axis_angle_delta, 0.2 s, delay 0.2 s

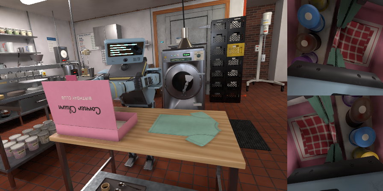R 664 -143 28, 4 29 -96, 100 0 4, 3. L 664 -56 29, 3 -28 -96, -100 0 -4, 4. Base. Camera 1462 639 436, -91 -34 -24, -33 94 -7

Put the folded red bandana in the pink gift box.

right position: -0.1 -0.1 0.1; rotation: -0.47 -0.87 -0.17 0.5; gripper: 2.2
left position: -0.2 0.1 0.0; rotation: -0.29 -0.95 0.12 0.5; gripper: 2.2
base: 0.0 0.0 0.0
